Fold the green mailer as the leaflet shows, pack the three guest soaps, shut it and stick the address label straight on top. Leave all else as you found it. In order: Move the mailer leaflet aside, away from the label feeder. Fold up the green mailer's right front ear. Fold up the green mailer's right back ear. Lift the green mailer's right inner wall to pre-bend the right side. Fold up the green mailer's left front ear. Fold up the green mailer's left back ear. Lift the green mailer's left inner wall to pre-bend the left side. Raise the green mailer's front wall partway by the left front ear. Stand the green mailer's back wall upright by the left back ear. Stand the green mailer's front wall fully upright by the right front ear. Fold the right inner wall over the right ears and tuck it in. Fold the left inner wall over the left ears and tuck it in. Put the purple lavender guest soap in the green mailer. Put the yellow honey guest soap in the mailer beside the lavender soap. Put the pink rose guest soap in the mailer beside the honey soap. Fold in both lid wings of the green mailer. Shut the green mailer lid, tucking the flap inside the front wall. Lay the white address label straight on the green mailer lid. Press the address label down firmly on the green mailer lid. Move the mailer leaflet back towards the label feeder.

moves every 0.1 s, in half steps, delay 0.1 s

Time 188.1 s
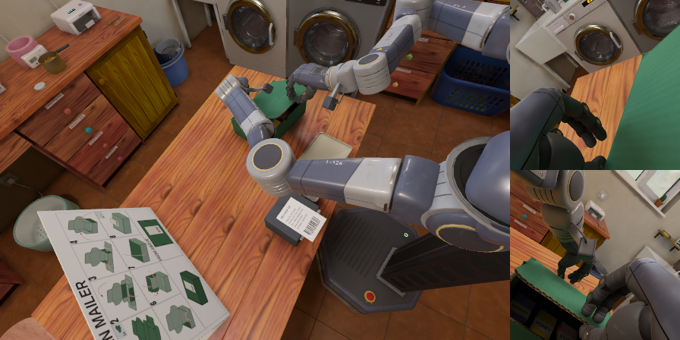C560 R514635386467590527429457557006t515535624i523555624m506555622r490543556l478542551e594600422 L471662416499598518502518402014t511465623i523437625m507436625r490460566l478461560e496604310

R500530504519502524500t501513496m500500501e498520493 Lt507508502
R499528504517500522500t501515495i499498500m500498501e498520493 Lt508509502
R499526502517500522500t501517494i499495499m500494499e497518492 Lt508510502
R499526504517500522500m500492497 Lt509510502
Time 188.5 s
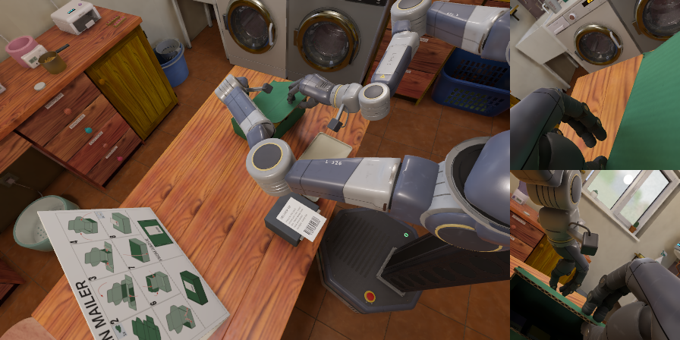C560 R513639387452579539439438549002t515539623i523556624m506557624r490543556l478542551e593604421 L471662417499598518502518402015t512466623i523437625m507436625r490460566l478461560e496604310

R495526507516502519500t501513496m500494498 Lt509511502
R493526508516502519500t501512496i500499500m499496499 Lt510511503
R492526510518500520500t501510496m499498500 Lt510512503
R492528510511500515500t501508497i500501500m500499500 Lt510512502
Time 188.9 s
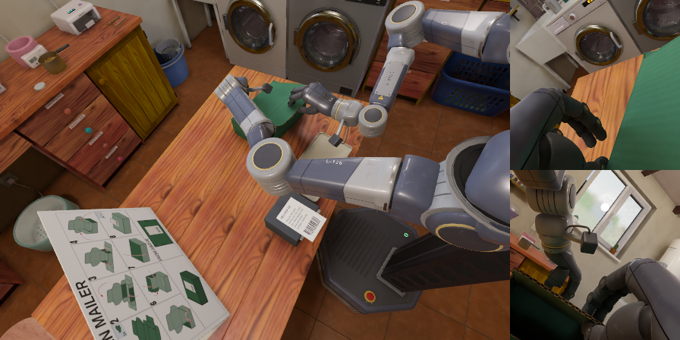C560 R512643387440564548450423540000t515540623i523555624m506555623r490543556l478542551e592608418 L471662417499598518502518402017t513468624i523437625m507436625r490460566l478461560e496604310

R489530511t500504499i500501501m500500501e495510492 Lt510512502
R487528512502500501500t500503499i500501500
R486526514t500502500i500499500m500499500
R484524515t500501500i500500499m500499500
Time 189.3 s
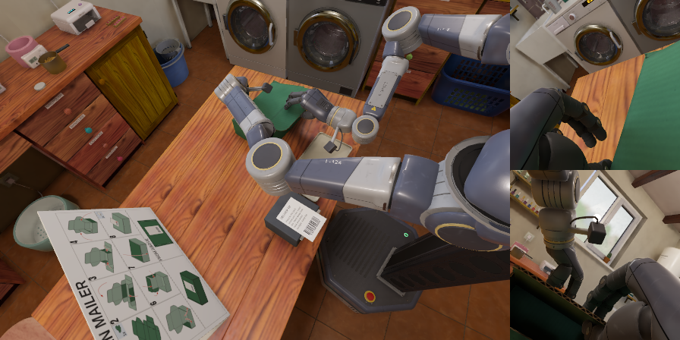C560 R510649390438561550452421538002t515540623i523557624m506557625r490543556l478542551e591610417 L471661417500598518502518402020t516471625i523437625m507436625r490460566l478461560e496604310

R483522517t501500500r500500501l500500501
R486516514r500499502
Ri500499500l501499502 Lt507508500
Rt501506498m500498499
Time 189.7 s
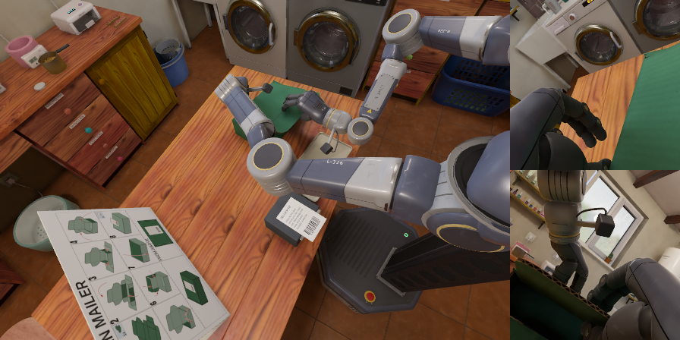C560 R508651390438561549452421538004t515538623i523558624m506557625r490543557l478541552e591611416 L471661416499598518502518402019t515470625i523437625m507436625r490460566l478461560e496604310

Rt501504499m500499499r500499501
Rr500499502l500500502
Lt508510502
Rt500501500i500500501l500500501
Rt500501500i500499500m500499500r500500499l500500499
Rt500499500i500501500m500501500
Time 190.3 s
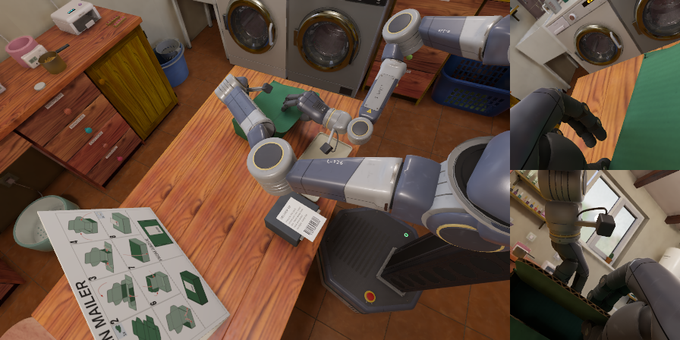C560 R508651391438561549452421538004t515539623i523558625m506557624r490543558l478541553e591611416 L471662417499598518502518402018t515470624i523437625m507436625r490460566l478461560e496604310

Rt500497500i500503499m500503500
Rt500497500i500504500m500504501r500500499
Rm500503500
Ri500501500
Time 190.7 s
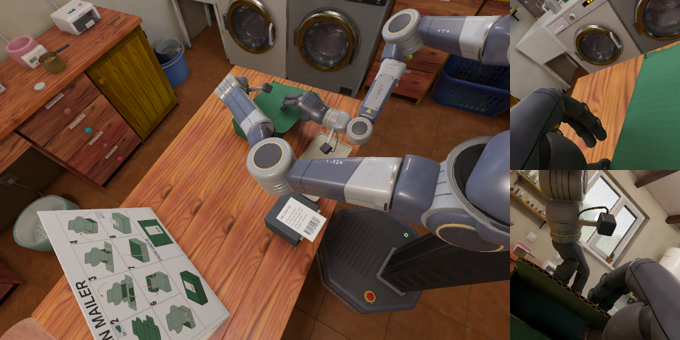C560 R508652391438562549451421538013t515533623i523561624m506561624r490543557l478541553e591611416 L471661417499598518502518402019t515470624i523437625m507436625r490460566l478461560e496604310

hold
R503498503499504502500t500502499i500499500
R516488491501504503500r500499500
R527482480503504503500t500503499e493502495
R534480472504502506500e498508495
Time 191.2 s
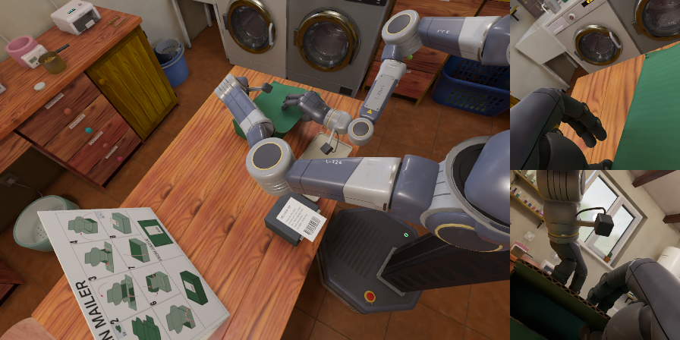C560 R510650390438561550453420538012t515534622i523561624m506561624r490543558l478541553e591612416 L471662417500598517502517402024t520475625i523437625m507436625r490460566l478461560e496604310

R531474475501500503500t500500501i500501500m500502500r500499501l501500501e511514500 Lt502503500
R520464486495502496500t500496502i500502501m500503501r500500503l500500502e519510507 Lt500502500
R506456496491502490500t500495502i500503501r500500504l500500503 Lt499500500
R493452506487500484500t500496501l500500503 Lt498499500
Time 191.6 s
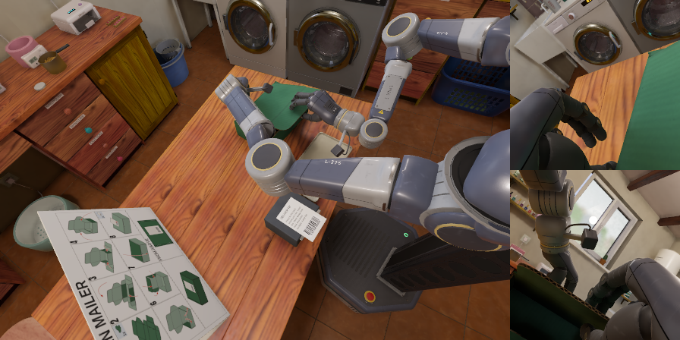C560 R515644385439562550453421540015t515533624i524562625m506563624r490542559l478541554e593613417 L472662416500599517502517402024t520476625i523437625m507436625r490460566l478461560e496604310

R487452512486500482500 Lt497498500
R484452513484500479500t500498500r500500502l500500502 Lt497498500
R481454516483500478500i500501500e502466516 Lt497498500
R478456517482500480500r500500502e501464515 Lt498498500
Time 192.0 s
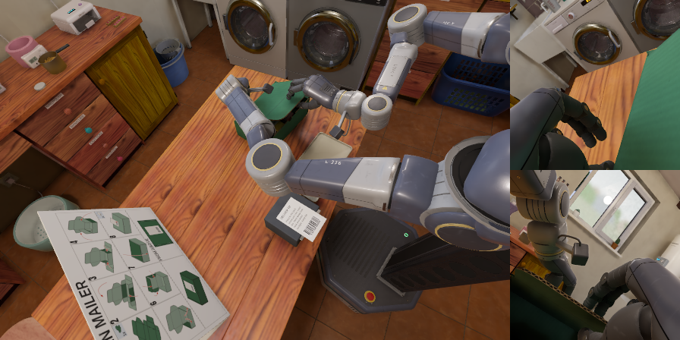C560 R512634388450576542442435548019t515530624i523564625m506564625r490542562l478541557e594606421 L472663416500599517502517401022t517473625i523437625m507436625r490460566l478461560e496604310

R478458517484500481500t500499500l501500501 Lt499497499
R478462517486500482500r500499501
R485472511488500487500r500499501l501499501
R494486504
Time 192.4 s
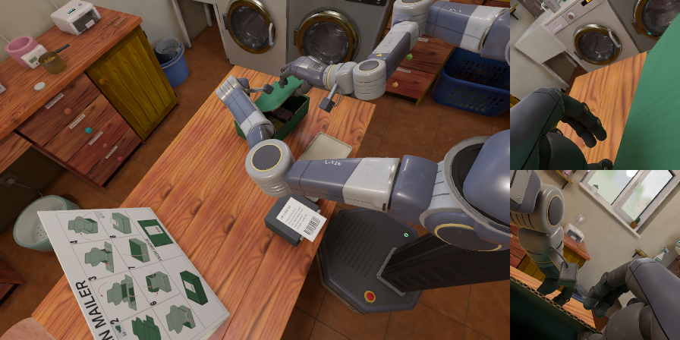C560 R508626392462586532434450555020t515529624i523564625m506564625r490542564l478541558e594601422 L472663416500598517502517402019t516470624i523437625m507436625r490460566l478461560e496604309

Rr500499501
Rl500499501
Rr500499501
R507498498496500494500
R513494494486500482500
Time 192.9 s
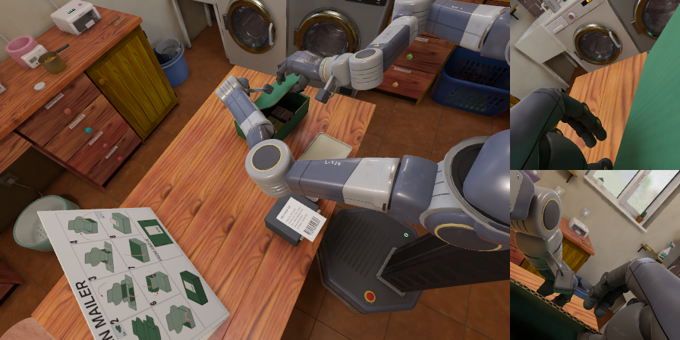C560 R507625392463588531433452556021t515529624i523565625m506564625r490540566l478539559e594601422 L472662416500598517502517402019t516470624i523437625m507436625r490460566l478461560e496604309

R517490494480500475500e496484500
R518490492477498472500
R515492493477500472500
R509496493477500472500
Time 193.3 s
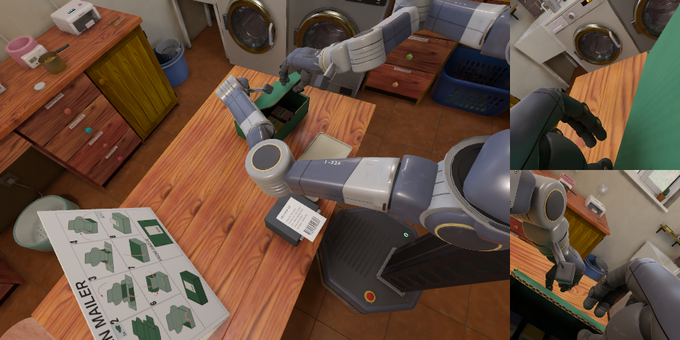C560 R511624390481597516425475562021t515529624i523565625m506564625r490540566l478539559e593598422 L472663416500598517502517402019t516470624i523437625m507436625r490460566l478461560e496604309

R509502493480500475500
R509508493483500478500
R509510493487500484500
hold
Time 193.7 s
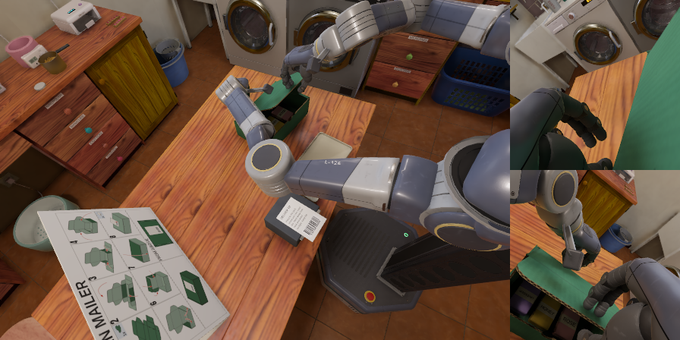C560 R513625388498600501423498564021t515529624i523565625m506565625r490540566l478539559e590598421 L472663416500598517502517402019t516470624i523437625m507436625r490460566l478461560e496604309

hold
R503500499
hold
R503500499501500503500t500504500i500495500m500501500e503494503
R503498497506500507500
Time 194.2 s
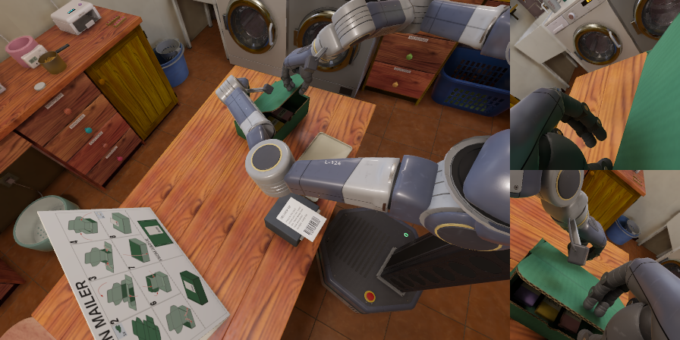C560 R514626388500600500423500564021t515529624i523564625m506565625r490540566l478539559e591598421 L472663416500598517502517402019t516470624i523437625m507436625r490460566l478461560e496604309

R503498497507500509500t500504500i500495500
R504498495507500509500t500504500i500500499
R504498495509500510500t500504500
R504500495509500510500i500502500
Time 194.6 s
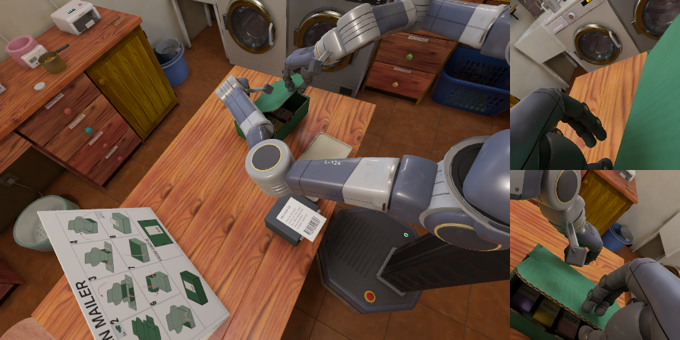C560 R514625388493600505423491564014t515534624i524561625m506566625r490540566l478539559e592598421 L472663416500598517502517402019t516470624i523437625m507436625r490460566l478461560e496604309

R504500495507500509500t500504500
R504498495507500509500
R507508494511502515500t500504500
R512524490519502522500t500504500
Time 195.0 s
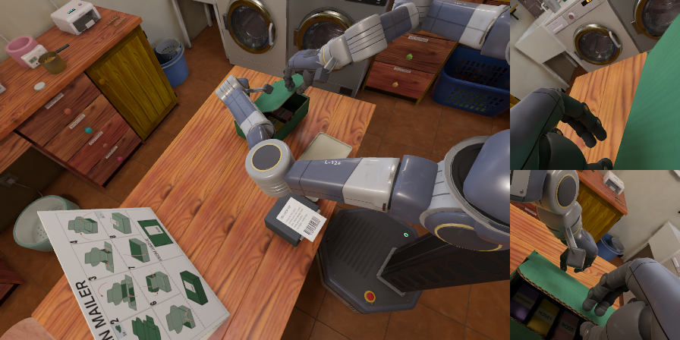C560 R514625387486598512425481563011t515538624i524563626m506566625r490540566l478539559e592600421 L472663416500598517502517402019t516470624i523437625m507436625r490460566l478461560e496604309

R515536489522500526500t500504500
R515540489523500528500t500500499i500499500e511520500
R512538492523500528500t501506497i499495499m500496499r500500499l501500499
R508536495522500526500t501507497r500500498l501501498
